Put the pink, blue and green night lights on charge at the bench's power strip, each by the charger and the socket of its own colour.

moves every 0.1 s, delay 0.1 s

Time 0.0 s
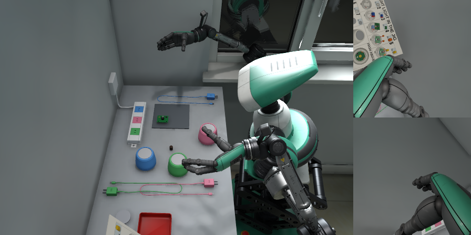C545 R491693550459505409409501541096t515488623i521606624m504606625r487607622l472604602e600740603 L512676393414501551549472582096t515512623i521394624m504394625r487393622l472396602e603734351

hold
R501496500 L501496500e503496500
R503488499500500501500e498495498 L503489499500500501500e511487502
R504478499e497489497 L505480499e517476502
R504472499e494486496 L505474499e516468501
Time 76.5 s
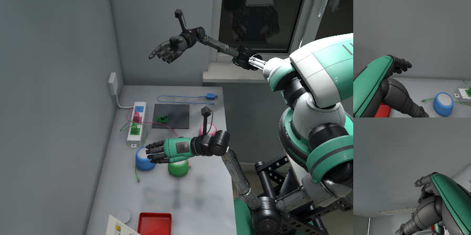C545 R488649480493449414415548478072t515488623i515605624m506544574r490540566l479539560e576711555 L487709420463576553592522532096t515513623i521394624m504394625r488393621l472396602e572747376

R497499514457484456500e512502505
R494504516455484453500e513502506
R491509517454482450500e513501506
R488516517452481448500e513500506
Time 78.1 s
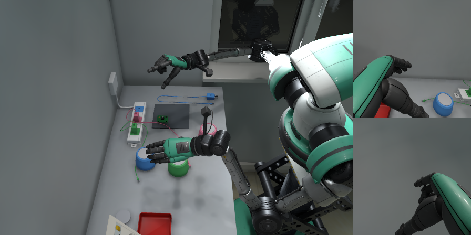C545 R479694492430549448453414481072t515488623i515605624m506544574r490540566l479539560e595707564 L487709420463576553592522532096t515513623i521394624m504394625r488393621l472396602e572747376

R510525491468499463500e505497502
R510522492473500467500e502494501
R509518493478500472500
R508514494482500477500
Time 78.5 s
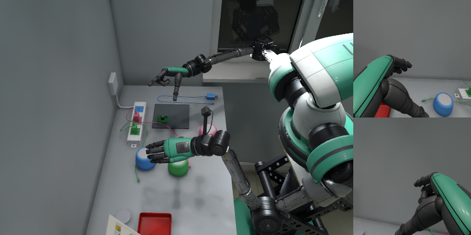C545 R484705487458548423415449514072t515488623i515605624m506544574r490540566l479539560e596705564 L487709420463576553592522532096t515513623i521394624m504394625r488393621l472396602e572747376

R506511495486500483500
R504507497491501489500
R503503499495500494500
R501501500498500497500
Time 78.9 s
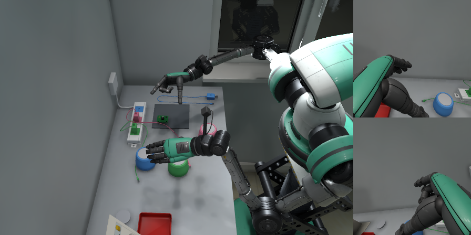C545 R487709485470540414405476522072t515488623i515605624m506544574r490540566l479539560e597704565 L487709420463576553592522532096t515513623i521394624m504394625r488393621l472396602e572747376

R500499500
hold
hold
R502501499501499498500t500504501i500492501 L503509503501501499500e505503493
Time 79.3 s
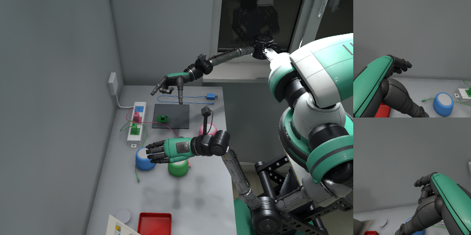C545 R487710485471539413405479523072t515488623i515605624m506544574r490540566l479539560e597703565 L487709420463576553592522532096t515513623i521394624m504394625r488393621l472396602e572747376

R504502499502499495500t500509501i500486501 L506521507502503497500e510506484
R508503498503498489500t500512501i500485496 L510535511503505495500e516507473
R510505497504497485500t500511499i500487489 L513545515503506494500e520510473
R509508498505494486500t500511494i501487483 L514550516503507493500e523514484
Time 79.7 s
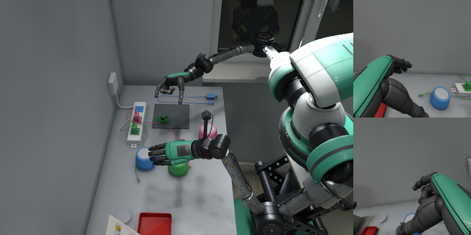C545 R489711484475543413403486521055t515497624i515590624m506544574r490540566l479539560e597700565 L489717422468576556594518529096t515513623i521394624m504394625r488393621l472396602e576749371

R505512501506491488500t500512488i501489488 L514551517503508492500e524516496
R500515504506486492500t500511484i501490494 L513550518503508492500e524515500
R496517506506482496500t501510488i501490499 L512549518502507492500
R494519506505480499500t501511494i501495500 L511541514501505494500
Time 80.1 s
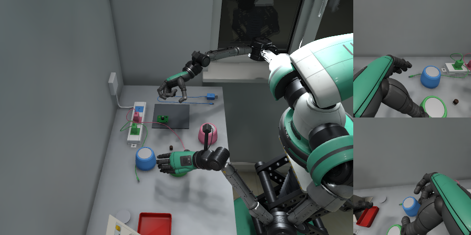C545 R492716485493553415400502509031t516513613i516574608m506544574r490540566l479539560e593707563 L496737430482577562598507520096t515513623i521394624m504394625r488393621l472396602e585754367

R494518506505480500500t501510498i501495500 L508529510501504495500
R494517508506480501500i500499500 L504516505
R493517510505480503500t500504498i501492497m500500499r500501499l500500498
R492516512504480505500t500496500i500498500m501500500r500501500l500500499
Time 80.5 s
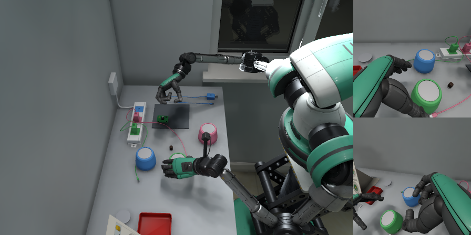C545 R491723488517559421402503481015t517525606i517567608m506544574r490540566l479539560e583719556 L499750434491577564599500514096t515513623i521394624m504394625r488393621l472396602e590757367

R492515513503481505500t500500501m500500501r500500501
R493511511502484505500t501503501m500500501
R495509508502488504500
Rt500506498i501494498m500500499r500500499
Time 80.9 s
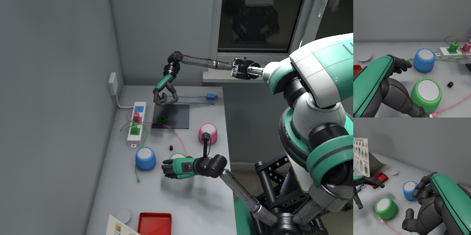C545 R488729493533563430410498456013t517526607i518565608m506543575r490540566l478539559e573723549 L499751434491577563599500514096t515513623i521394624m504394625r488393621l472396602e590757367

R500501502501498501500t500501500i499500500m500500499r499500500
Ri500501500m500501500
Rm500500501
L500501500500501500500
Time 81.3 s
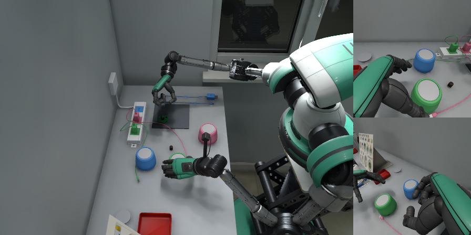C545 R488731494536565433413497451010t517529607i518564607m506544574r490540566l478539559e571723547 L499750434491577563599500514096t515513623i521394624m504394625r488393621l472396602e590757367

Rr501500500 L498508503500503500500
L496517507500505500500
L496526512500506500500
L496530515500505500500
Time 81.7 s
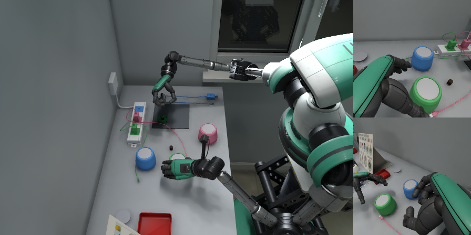C545 R488731494536565433413497451010t517529607i518565607m506543575r490540566l478539559e571723547 L498755436494577564600500509096t515513623i521394624m504394625r488393621l472396602e590758367

R500500500 L497530515500503500500
L498526514
L499520511e503502502
L500514508e501500497
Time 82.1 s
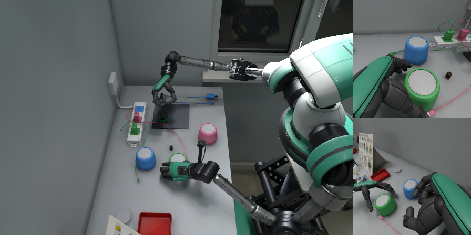C545 R487731494536565433413497451010t517529607i518565607m506543575r490540566l478539559e571723547 L497767442497577564600500505096t515513623i521394624m504394625r488393621l472396602e592759370

L500507503
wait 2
Lt500497501i500502501m500503500r500503500l501502501
Lt500495501i500505501m500506500r500506500l501503502
hold
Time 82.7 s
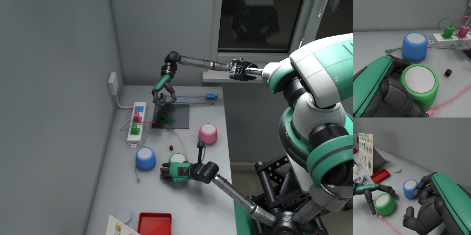C545 R488731494536565433413497451010t517529607i518565607m506543575r490540566l478539559e571723547 L497770443497577564600500505096t515512623i521395624m504395625r488394621l472397603e592759369

Lt500495500i500506500m500506500r500506500l500503501
Lt500494500i500505500m500506500r500506500l500504502
Lt500494500i500505500m500506500r500506500l500505502
Lt500493500i500505500m500506500r500506500l500505502
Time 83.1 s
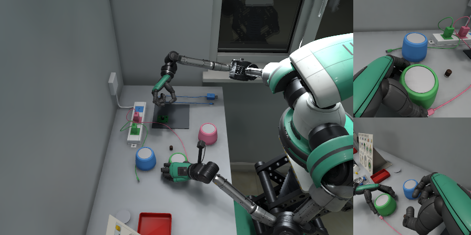C545 R488731494536565433413497451010t517529607i518565607m506543575r490540566l478539559e571723547 L497770443497577564600500506087t515505624i521403625m504403625r488402621l473403606e592759369

Lt500498500i500505500m500505500r500506500l500505502
Lt501489501m500502500r500505500l499501500
Lt502468499i500514501m500507500
Lt503450493i500523500m500512499
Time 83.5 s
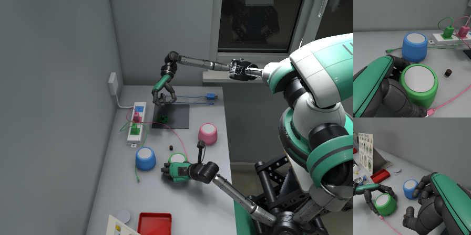C545 R487731494536565433413497451010t517529607i518565607m506543575r490540566l478539559e571723547 L497770443497577564600500505081t515502624i521407625m504406625r488410621l473411609e592759369

Lt503447490i499528499m500516499
Lt503448489i499531499m500519499r500508500l499498499
Li499532498
Lm501519498
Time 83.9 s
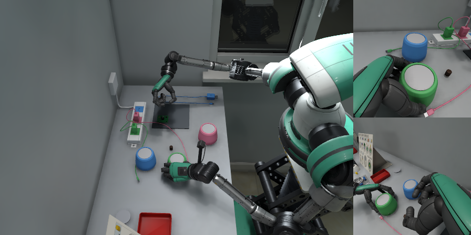C545 R488731494536565433413497451010t517529607i518565607m506543575r490540566l478539559e571723547 L497769443497577564600500505077t515497625i521405625m504405625r488412621l473413610e592759369

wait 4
L500501500
hold
hold
L500496500t501448488r501504500
L500491499
L501486494501496500500
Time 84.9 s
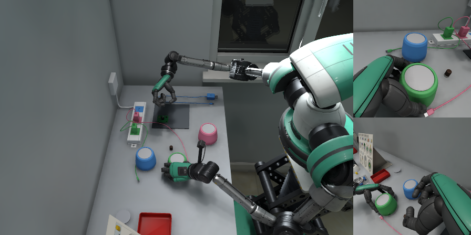C545 R488731494536565433413497451010t517529607i518565607m506543575r490540566l478539559e571724547 L497769443497577564600500506077t515498625i521406625m504406625r488412621l473414610e592759369

L503485486500491500500r500507500
L506490474500482500500
L508496463500475500500
L510501456500470500500r501505500
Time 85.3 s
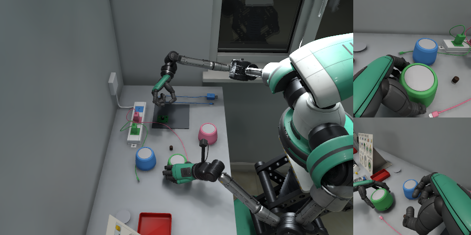C545 R487731494536565433413497451010t517529607i518565607m506543575r490540566l478539559e571723547 L498764436485577562597500523077t515498625i521406625m504406625r487413622l473414610e595760369

L510502455500468500500
L509505460500471500500e526507504
L507506467500476500500r501507500e517503500
L504510479500484500500e511502499
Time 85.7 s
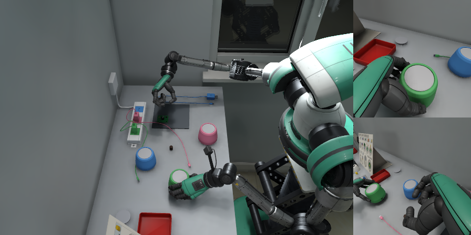C545 R488731494536565433413497451010t517529607i518565607m506543575r490540566l478539559e571723547 L501765418461577551580500560077t515498625i521406625m504406625r488412622l473414610e607764370

L502512490500492500500
L501511497
L500507499
L500505500
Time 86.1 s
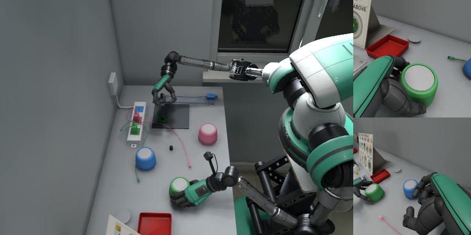C545 R487731494536565433413497451010t517529607i518565607m506543575r490540566l478539559e571724547 L502769414456576547573500568077t515498625i521406625m504406625r488413622l473414610e611765370

hold
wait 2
Lt499473499i499516501m500509500r500503500l500498500
L500503500t500499500i500499500m500500501r500500501l500500501
Lt500501500m500499500r500499500l500499500
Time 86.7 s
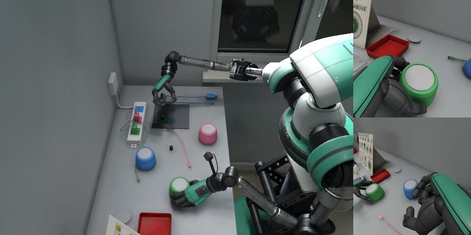C545 R488731494536565433413497451010t517529607i518565607m506543575r490540566l478539559e571724547 L502769414456576547573501568078t516498625i521406625m504406625r488413622l473413610e611765370

L500503501500500499500t500501500i500499500m500499500r500498500l500499500
Lt499501500i500498500m500498500r500498500l500498499
Lt499501500i500497500m500497500r500497500l500497499
Lt499508500i500493500m500492500r500488500l500491497
